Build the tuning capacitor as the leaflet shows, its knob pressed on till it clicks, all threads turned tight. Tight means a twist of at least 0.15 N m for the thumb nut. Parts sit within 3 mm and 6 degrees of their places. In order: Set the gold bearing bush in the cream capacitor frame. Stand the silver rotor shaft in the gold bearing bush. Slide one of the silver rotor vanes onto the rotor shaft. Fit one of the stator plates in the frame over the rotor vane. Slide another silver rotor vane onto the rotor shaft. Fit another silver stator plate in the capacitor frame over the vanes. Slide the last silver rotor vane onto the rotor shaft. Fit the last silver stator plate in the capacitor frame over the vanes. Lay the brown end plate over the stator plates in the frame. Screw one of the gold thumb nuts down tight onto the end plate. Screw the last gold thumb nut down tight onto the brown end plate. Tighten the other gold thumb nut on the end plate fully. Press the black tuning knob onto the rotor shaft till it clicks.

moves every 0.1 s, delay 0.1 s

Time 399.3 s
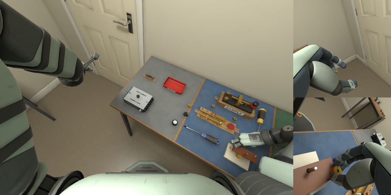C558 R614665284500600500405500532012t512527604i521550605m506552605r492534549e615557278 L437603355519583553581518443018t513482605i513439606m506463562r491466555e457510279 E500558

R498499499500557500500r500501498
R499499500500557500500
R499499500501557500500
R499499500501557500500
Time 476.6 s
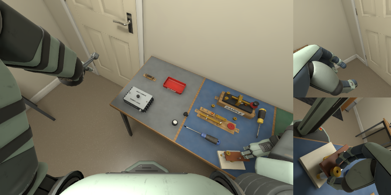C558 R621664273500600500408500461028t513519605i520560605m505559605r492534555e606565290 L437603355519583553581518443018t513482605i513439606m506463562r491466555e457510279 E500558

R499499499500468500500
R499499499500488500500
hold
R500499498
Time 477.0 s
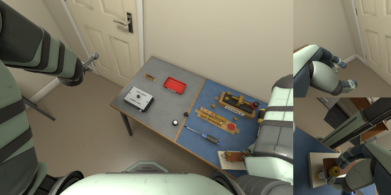C558 R622664273500600500423500437028t513519605i520560605m505559605r492534555e599568296 L437603355519583553581518443018t513482605i513439606m506463562r491466555e458510278 E500558

Rt500503500i500499500m500499500
R499500500t500506500i500495500m500496500
R499501500m500496500
R499502499t499505500i500495500m500496500
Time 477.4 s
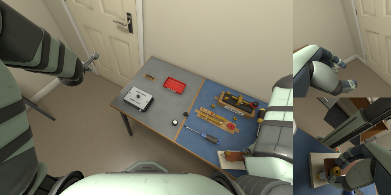C558 R622664273500600500422500437020t513524605i520556605m505556605r492534555e599568297 L437603355519583553581518443018t513482605i513439606m506463562r491466555e457510278 E500558

Rt499505500i500495500m500496500
Rt500503500i500495500m500496500
Rt500500499i500495500m500496500
R499499499i500495500m500501500
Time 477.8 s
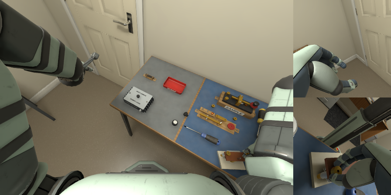C558 R621665273500600500422500437014t512525605i520551606m505553605r492534555e599568297 L437603355519583553581518443018t513482605i513439606m506463562r491466555e457510278 E500558

Rt500506498i500499499m500499499
Rt501513497i499497498m500496498r500500498
Rt501514497i499496498m500494498
R499499499500505500500i499495498r500500497
R498499499500514500500m500494498
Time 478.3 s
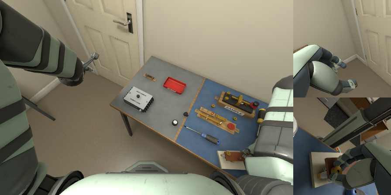C558 R622665273500600500422500437012t513527604i520551605m505553605r492534554e600568296 L437603355519583553581518443018t513482605i513439606m506463562r491466555e457510278 E500558

R499499498500530500500r500500498e531487473
R499499498501545500500r500500498
R499499499501553500500
R499499499500554500500r500500498
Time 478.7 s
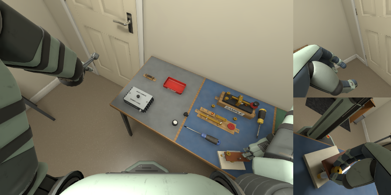C558 R622665273500600500402500481012t512528605i520550605m505553605r492534551e614563282 L437603355519583553581518443018t513482605i513439606m506463562r491466555e457510278 E500558

R498499499500554500500i499494498m499492497r500500498
R498499500500554500500t502512496i499493498r500501498
R499500500501554500500r500501498
R499500500501554500500t502513496
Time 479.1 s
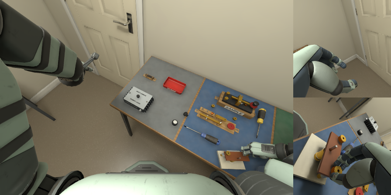C558 R621665274500600500417500555012t513528605i520551605m505553605r492534549e621558268 L437603355519583553581518443018t513482605i513439606m506463562r491466555e457510279 E500558

R500499500500554500500t501513496r500501499
R500499500500554500500t501514496m500492497r500501499
R500500500501554500500t501514495
R500500499501554500500t501515495i498493498r500501499
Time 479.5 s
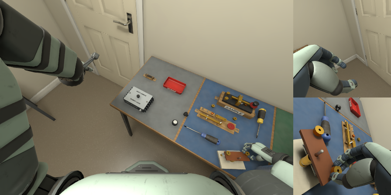C558 R621665274500600500479500598011t513528605i520550605m505553605r492535547e624556262 L437603355519583553581518443018t513482605i513439606m506463562r491466555e457510279 E500558

R501499499500554500500
R501499499500552499500i498492497m500491496
R501499499500544499500
R501500499500536500500
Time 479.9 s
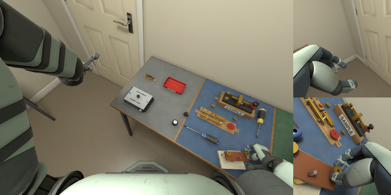C558 R621665274500600500552500585011t513528605i519550605m505553605r492536547e624554261 L437603355519583553581518443018t513482605i513439606m506463562r491466555e457510279 E500558

R500500498500531500500e494491510
R500500498500528500500
R500500498500524500500
R500500498500521500500e490493518
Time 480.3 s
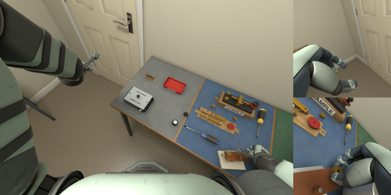C558 R621665274499600500583500556011t513528605i519550605m505552605r492536547e621550265 L437603355519583553581518443018t513482605i513439606m506463562r491466555e457510279 E500558

R500500498500519500500e489500522
R500499498499519500500e487506527
R500499498499520500500
R500500498500524500500e489514524
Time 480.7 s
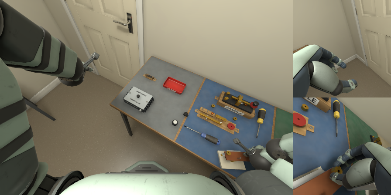C558 R621665274499600500595500532011t512528605i519550605m505553605r492536547e616552274 L437603355519583553581518443018t513482605i513439606m506463562r491466555e457510279 E500558

R500499497500531500500
R500499497500535499500
R500500497500541499500
R500499498500548500500
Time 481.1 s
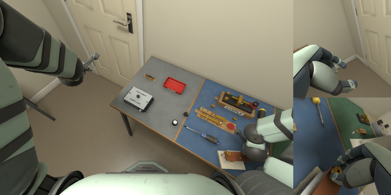C558 R621665274500600501599500489011t512528605i519550605m505553605r492536547e611555283 L437603355519583553581518443018t513482605i513439606m506463562r491466555e457510279 E500558

R500499497500553501500
R499500497500554501500e507502492
R499499497500541500500
R498499498500520500500
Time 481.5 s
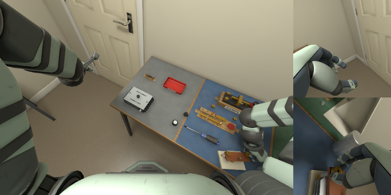C558 R622665274500600501567500425011t513528605i519550605m505553605r492536547e613555281 L437603355519583553581518443018t513482605i513439606m506463562r491466555e457510278 E500558

hold
hold
R498498498t500511497i500495499m500494498
Rt500503499i500498499m500498499
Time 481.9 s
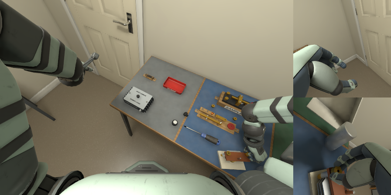C558 R622665274501600500559500419011t513528605i519550605m505553605r492536547e613555281 L437603355519583553581518443018t513482605i513439606m506463562r491466555e457510278 E500558

R499497498500496500500t500499500i499500500m500500499
R499497499500491500500i499501500m500501500
R499497499500474500500t500499500m500501500
R499498499500457500500i500501500m500501500
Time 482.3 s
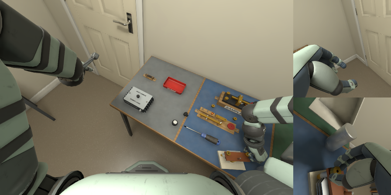C558 R622664274500600500566500425015t513525605i519552606m505554605r492536547e612554281 L437603355519583553581518443018t513482605i513439606m506463562r491466555e457510278 E500558

R498498499500447499500t500497500i500503500m500503500
R498499499500447499500t499493499i500507499m500506500r500499503e502501499
R499499499500456499500r500498505
R500500499500466500500t499496500i500504500m500503500r500498506
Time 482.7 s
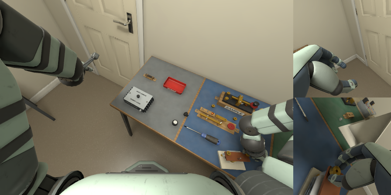C558 R622664273500600500599500488024t513521605i519556605m505558605r492535548e612554281 L437603355519583553581517443018t513482605i513439606m506463562r491466555e458510279 E500558

R500500500500470500500t500499500r500499505e509492485
R499499500500472500500t500501500r500500504e508488482
R499499499500476500500
R498499499500479500500
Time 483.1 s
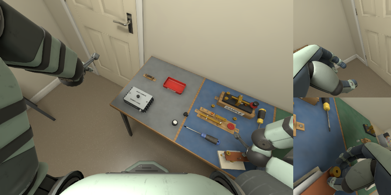C558 R621664274500600500596500529028t513519604i519559605m505560605r492534554e616550274 L437603355519583553581518443018t513482605i513439606m506463562r491466555e457510279 E500558

R498499499500480500500i501500500e511495477
R499499500500481500500e512502477
R499499500501481500500
R499499500501477500500
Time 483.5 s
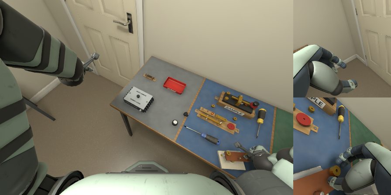C558 R621664274500600499584501554028t513519604i520559605m505560605r492534555e620550266 L437603355519583553581518443018t513482605i513439606m506463562r491466555e457510279 E500558

R499499500500470500500
R500498501501465499500
R499498500501460499500
R499499499501453500500e503505495
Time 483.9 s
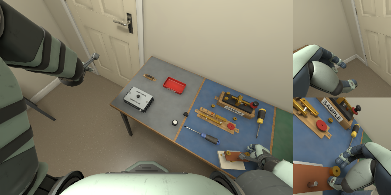C558 R621664274500600499554500584028t513519604i520559605m505560605r492534555e623555262 L437603355519583553581518443018t513482605i513439606m506463562r491466555e457510279 E500558

R499499499500447500500
R498499499500445500500
R498499499500445500500
R498499499500445500500
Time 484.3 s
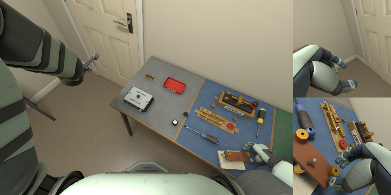C558 R621664274500600500483500598028t513519604i520559605m505560605r492534555e623556264 L437603355519583553581518443018t513482605i513439606m506463562r491466555e457510279 E500558

R498499499500445500500
R498499499500446500500
R499499499499445500500
R499499499499445500500
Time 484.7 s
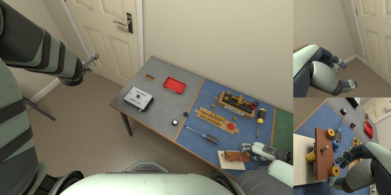C558 R621664274500600501418500557028t513519604i520559605m505560605r492534555e620559271 L437603355519583553581518443018t513482605i513439606m506463562r491466555e457510279 E500558

R499499499499446500500
R499499499500446500500
R498499499500446500500
R499499499500446499500
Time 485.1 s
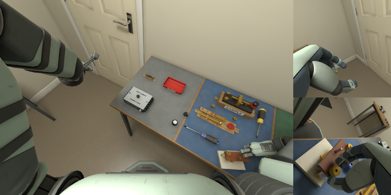C558 R621664273500600500402500482028t513519604i520559605m505560605r492534555e609564287 L437603355519583553581518443018t513482605i513439606m506463562r491466555e457510279 E500558

R499499499500456499500
R498499500500476500500
hold
hold
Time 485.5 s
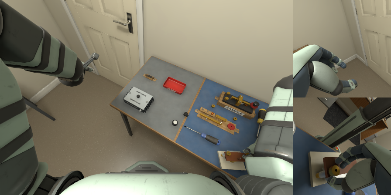C558 R622664273500600500423500436028t513519604i520559605m505560605r492534555e599568296 L437603355519583553581517443018t513482605i513439606m506463562r491466555e458510278 E500558

hold
hold
hold
hold
